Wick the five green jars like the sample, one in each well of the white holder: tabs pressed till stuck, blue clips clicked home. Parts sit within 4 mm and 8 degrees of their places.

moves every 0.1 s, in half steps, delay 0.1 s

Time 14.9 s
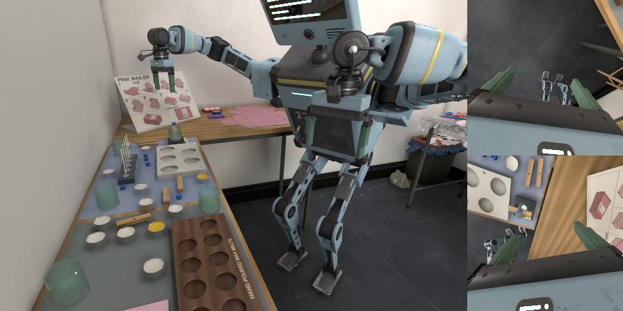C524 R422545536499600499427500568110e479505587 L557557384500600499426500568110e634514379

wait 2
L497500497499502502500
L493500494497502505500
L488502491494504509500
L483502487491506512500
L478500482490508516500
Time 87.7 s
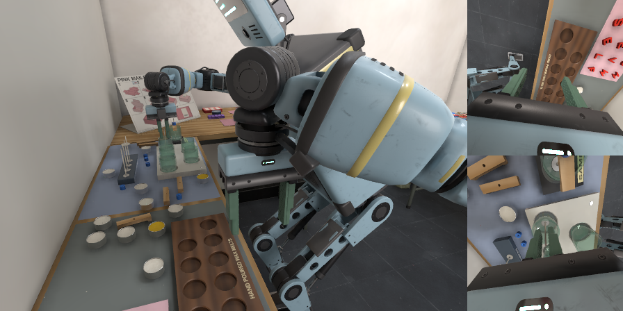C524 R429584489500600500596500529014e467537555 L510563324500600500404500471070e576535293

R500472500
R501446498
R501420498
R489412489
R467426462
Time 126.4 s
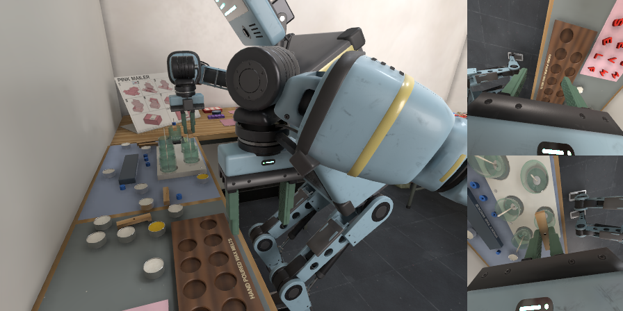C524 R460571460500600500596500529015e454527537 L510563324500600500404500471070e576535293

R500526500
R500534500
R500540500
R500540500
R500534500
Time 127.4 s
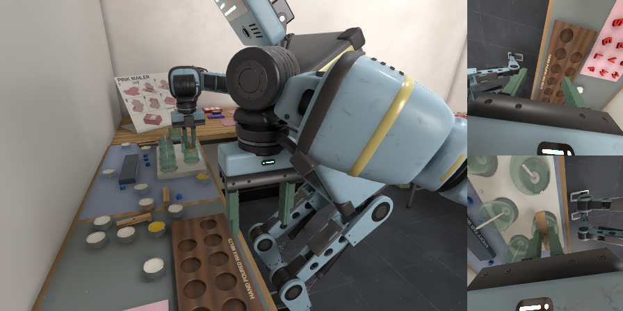C524 R459584460500600500596500529015e454534537 L510563324500600500404500471070e576535293

hold
R500502500500502500510
R500502500500502500507
R500502500500500500500
hold
R500488500
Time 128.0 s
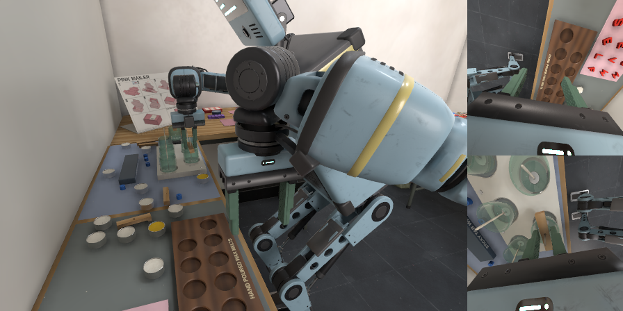C524 R459584460500600500596500529022e454534537 L510563324500600500404500471070e576535293

R500466500e501478502
R500438500e502464499 Le498502501
R498416499e503456495
R496422476
R489456439
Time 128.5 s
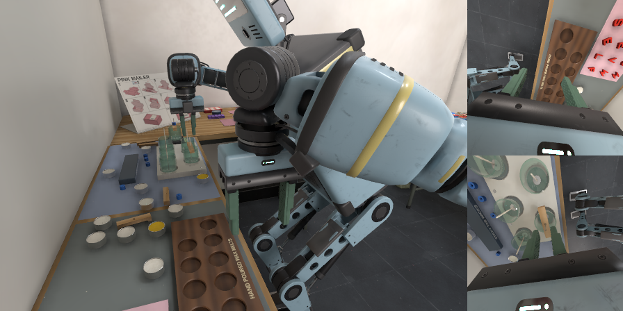C524 R459568459500600499596500529022e454526535 L510563324500600500404500471070e576535293

R484488411
R483512400
R485526401500502500500e472498404
R484534403
R482538402
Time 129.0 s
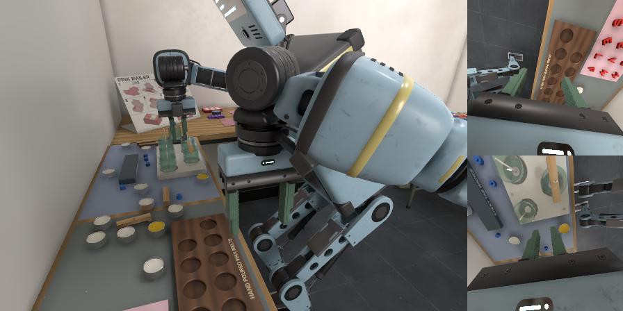C524 R455571433501600500596499528022e445524509 L510563324500600500404500471070e576535293

R484542405
R485548407
R486554412
R486556422
R487556439
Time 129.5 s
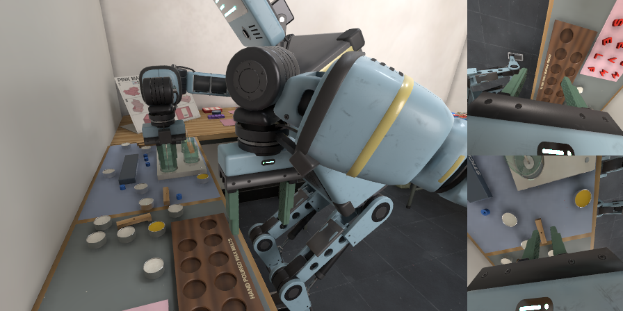C524 R451584409501600500596499528022e444531486 L510563323500600500404500471070e576535293

R492550459499502502500
R497538481
R499522496
hold
hold
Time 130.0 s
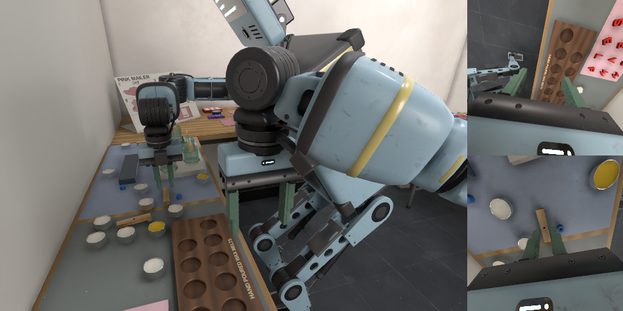C524 R451592404500600500596500527022e445536480 L510563324500600500404500471070e576535293

hold
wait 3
R498508499
R496518499
R499528498
R501532498
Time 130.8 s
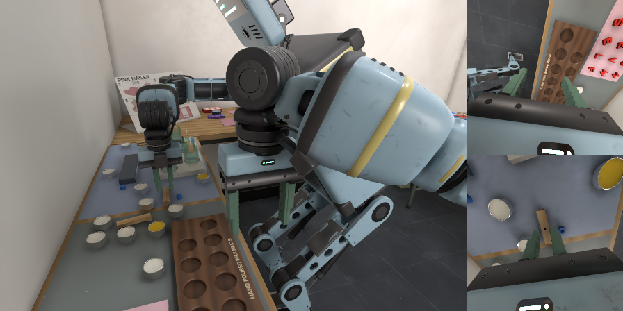C524 R450595403500600500596500527022e445537480 L510563324500600500404500471070e576535293

R500526500e500508500
R500516500498500499500e499502502
hold
hold
R500500500
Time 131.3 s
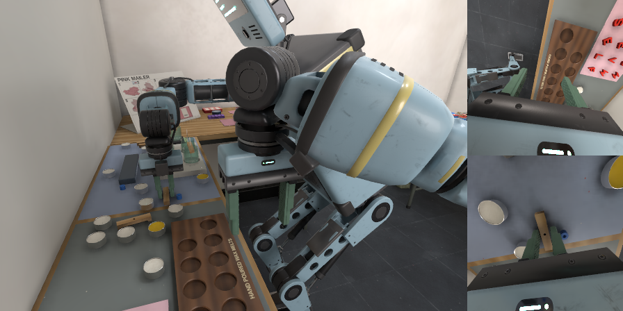C524 R450599403500600500596500527022e445539480 L510563324500600500404500471070e576535293

hold
R500500500500500500485
hold
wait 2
R500496500
R500476500
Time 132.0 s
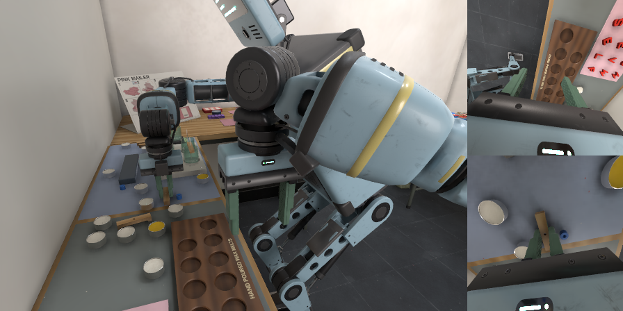C524 R450599403500600500596500527015e445539480 L510563324500600500404500471070e576535293

R499450502
R498422506
R496408514
R494408540
R489416565
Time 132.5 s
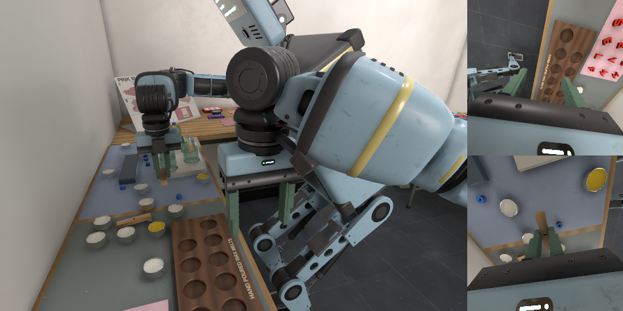C524 R449579407500600499596500527015e444529485 L510563323500600500404500471070e576535293

R486432583
R484444593502498501500
R482460599e507482591
R482474601e512490596
R486494592e513504590
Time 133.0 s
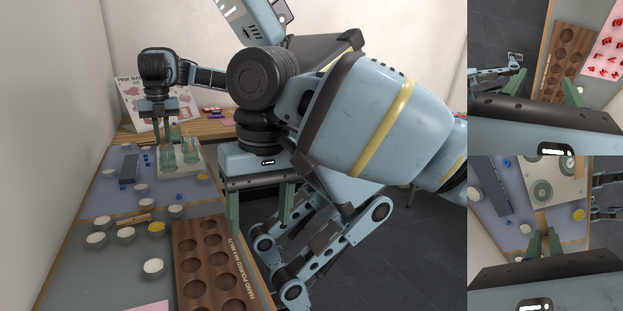C524 R445565432499600500596501528015e446523509 L510563323500600500404500471070e576535293

R489510574501498498500e513512570
R493522544
R498526516
R499516502502500501500
hold
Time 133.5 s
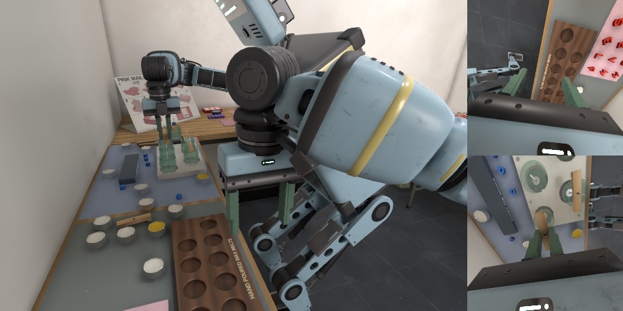C524 R443570443500600500596500529015e447526519 L510563323500600500404500471070e576535293

hold
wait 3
R498506499500498500500
R496512499
R496520499
R498526499
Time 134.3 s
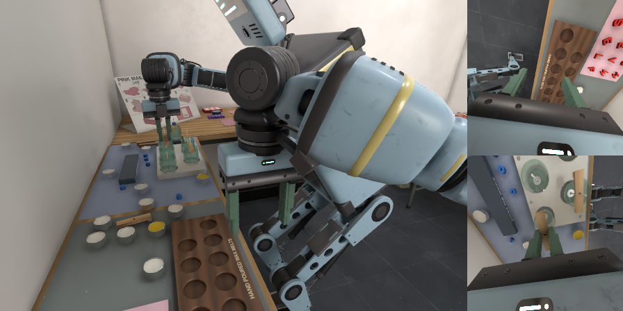C524 R443571443500600500595500530015e447527519 L510563324500600500404500471070e576535293

R500536500
R500540500
R502540501
R500532500
R501522498
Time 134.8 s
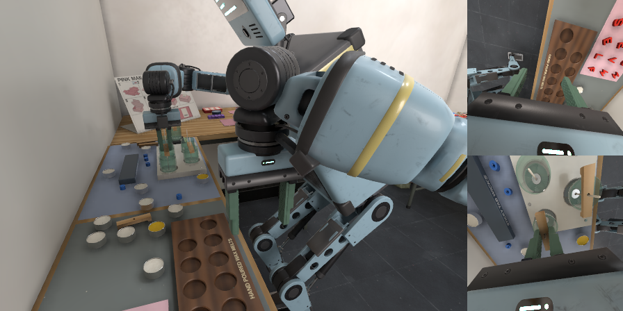C524 R443581443500600500596500530015e447532519 L510563324500600500404500471070e576535293

R500516500
R500510500
R500506500
hold
hold
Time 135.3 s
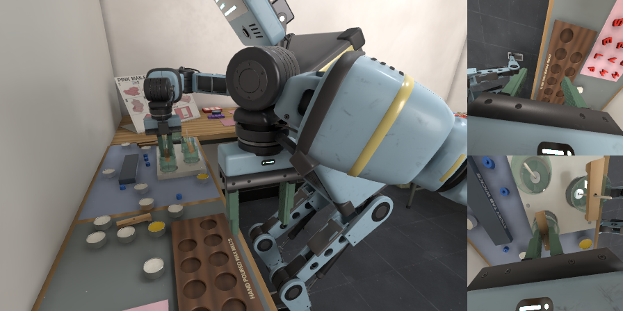C524 R443584443500600500596500530015e446534519 L510563324500600500404500471070e576535293

R500502500500500500510
R500502500500500500507
hold
hold
R500498500
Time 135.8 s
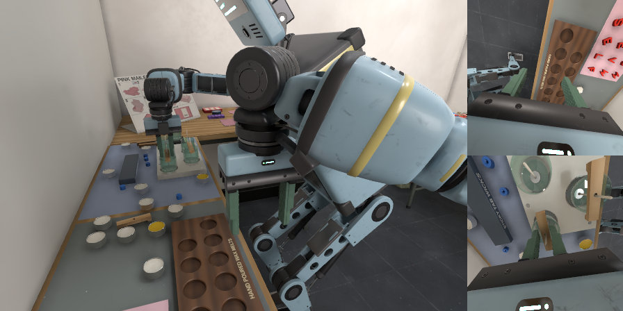C524 R443584442500600500596500530022e446534519 L510563324500600500404500471070e576535293

R500486500
R500470500
R500454500e502474501
R501444498e502466499
R500440494e503464488
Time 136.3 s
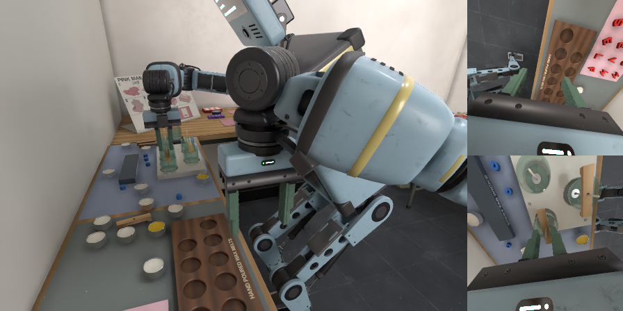C524 R443575442500600500595500530022e447529519 L510563324500600500404500471070e576535293

R498442485500502500500
R499456467498514499500
R497472450496526499500
R497488439494532498500
R497496435492534500500
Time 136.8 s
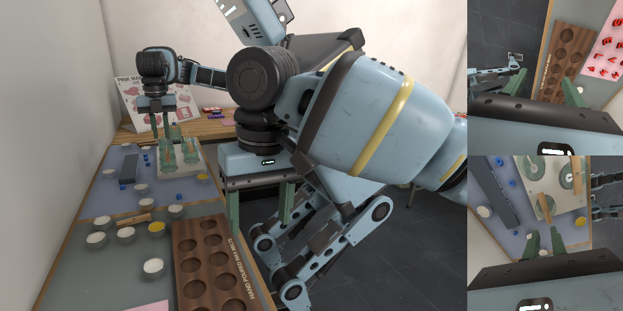C524 R442565432500600497599500514022e446523510 L510563323500600500404500471070e576535293

R497504435494534500500
R497508435494534500500
R497514435494534500500
R496516437493534502500
R495516439493532502500e501498451
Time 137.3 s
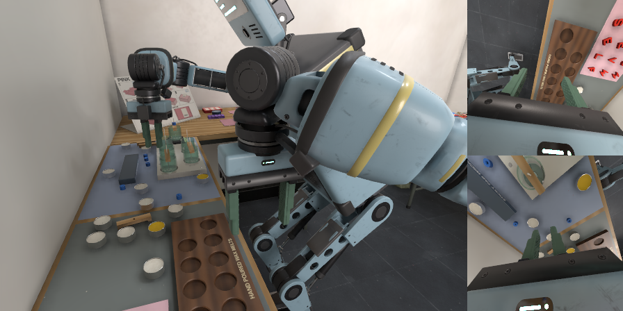C524 R441568415498600492598500482022e444523496 L510563324500600500404500471070e576535293

R495518439493532502500e502498453
R495520439493534502500
R495520439493534502500
R495524441493534504500
R495524441493534504500
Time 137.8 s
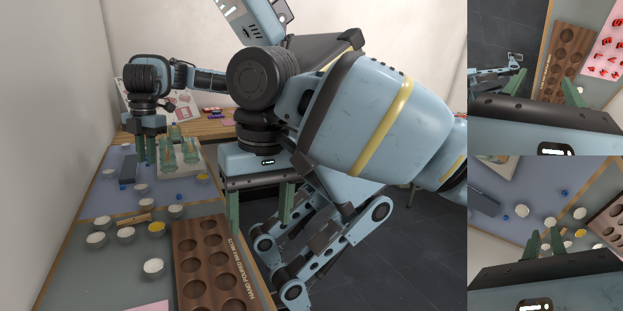C524 R440573398493599487588500452022e446524482 L510563324500600500404500471070e576535293

R495526441495532505500
R494528443495532505500
R496530443495534505500
R496530445495534505500
R495534449497532505500
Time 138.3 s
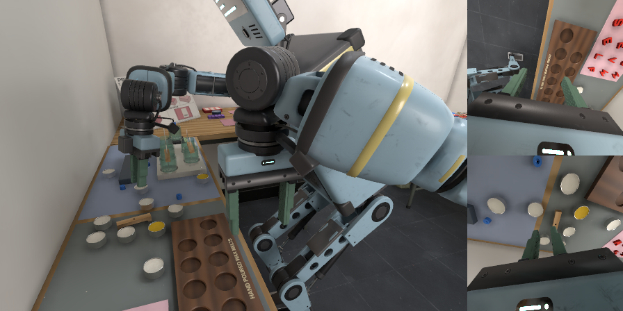C524 R439582381484598486566500425022e449528467 L510563324500600500404500471070e576535293

R494538453497532505500
R496538462494532507500
R496534474496530507500
R497526487497520503500
R499518496
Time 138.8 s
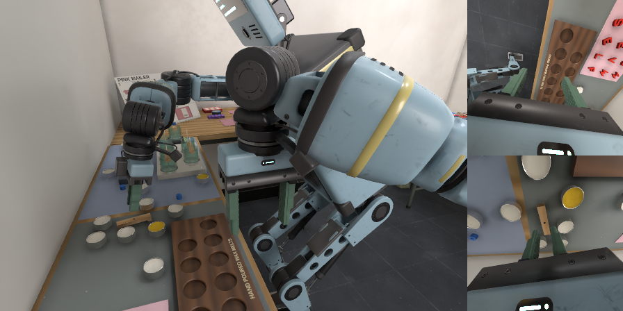C524 R438591374477597488546500411022e453532457 L510563323500600500404500471070e576535293

R499510502
hold
R500500500
hold
hold
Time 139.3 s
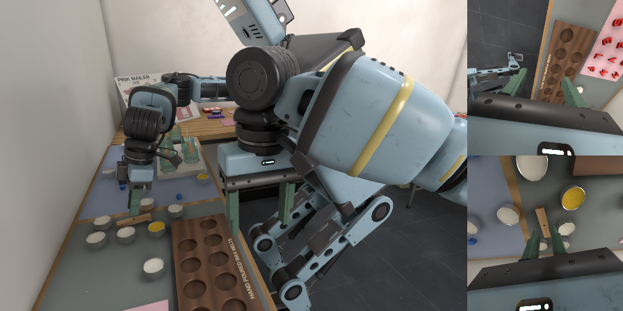C524 R438591374477597488546500411022e453533457 L510563324500600500404500471070e576535293

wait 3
R498508499
R496518499500502500500
R498528499
R500532500
R500526500
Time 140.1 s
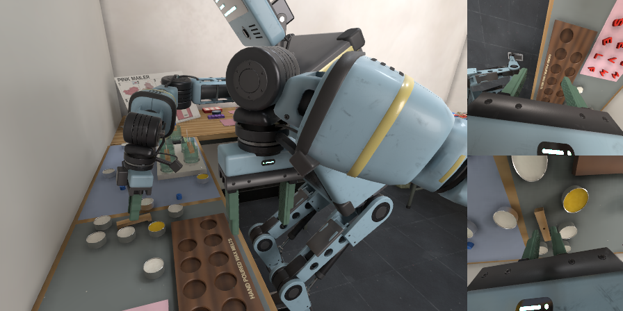C524 R437597374477597488545500411022e453536457 L510563324500600500404500471070e576535293

R498516499
R500508500
hold
hold
hold
R500500500500500500485
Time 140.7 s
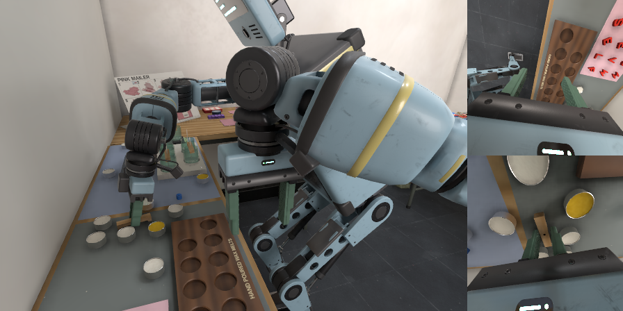C524 R437599374477597488546500411022e453537457 L510563324500600500404500471070e576535293

hold
hold
hold
R500488500
R500470500
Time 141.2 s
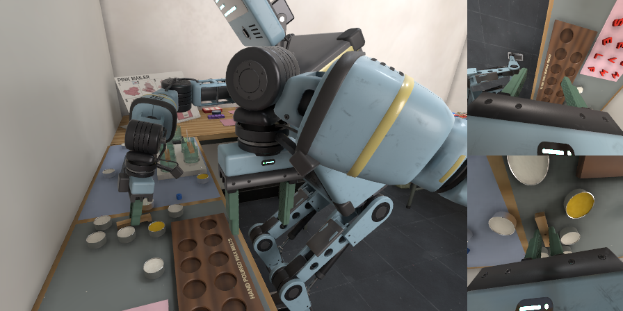C524 R437599374477597488546500411015e453536457 L510563324500600500404500471070e576535293

R499448504
R498430508
R500428525502492501500
R499440551502478501500e478460558
R498456572500466500500e471468587
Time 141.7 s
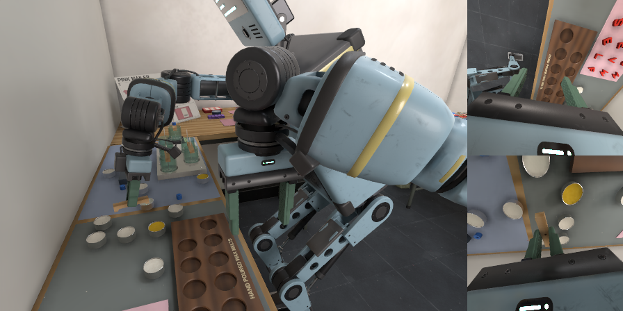C524 R437583377477596487550501413015e450527464 L510563323500600500404500471070e576535293

R497464582501462498500
R498468584501464498500
R500474585501464498500
R500474585500462500500
R498478586500462500500
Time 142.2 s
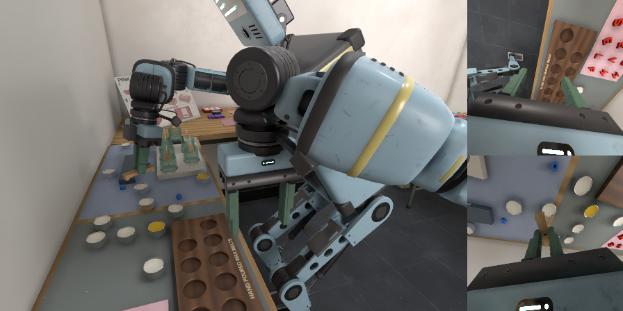C524 R437573402483596479578500438015e445524490 L510563323500600500404500471070e576535293

R498478586501464498500
R500480587502464499500
R500482585501464498500
R500484587501462498500e516504587
R499484589500462500500e521504584
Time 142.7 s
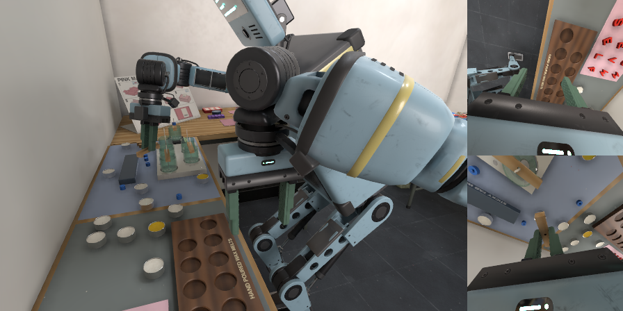C524 R437568423491596475594500465015e447525516 L510563323500600500404500471070e576535293

R500486587500464500500e526506583
R500488587500464500500
R499490589500462500500
R499494591502462499500
R499496591502464499500
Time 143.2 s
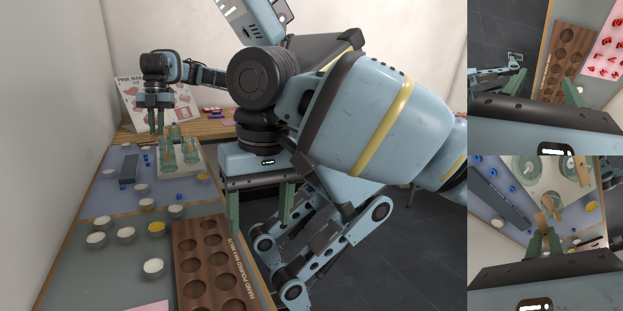C524 R436565448499596473600500499015e455528537 L510563324500600500404500471070e576535293

R501504581500464500500
R501512568500462500500
R500518548500470500500
R500520523
R500516506
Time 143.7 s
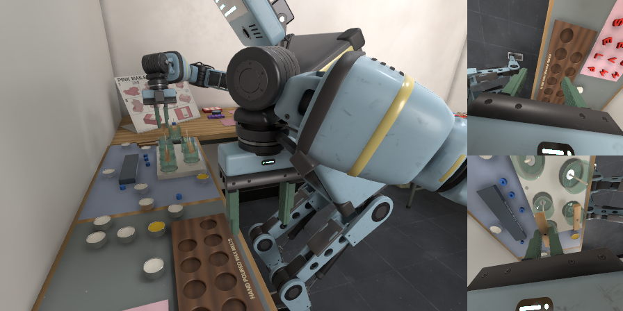C524 R436568465507596474596500529015e462533549 L510563324500600500404500471070e576535293

R500508500
hold
hold
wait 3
R500506500
R500512500
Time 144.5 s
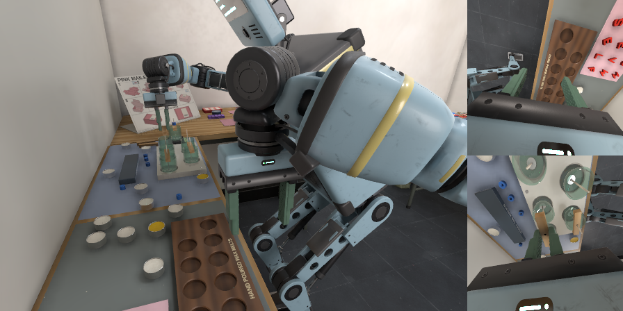C524 R436569466507596475596501529015e462533549 L510563324500600500404500471070e576535293

R500520500
R500526500500498500500
R500536500e501508502
R500542500e503508505
R500538500
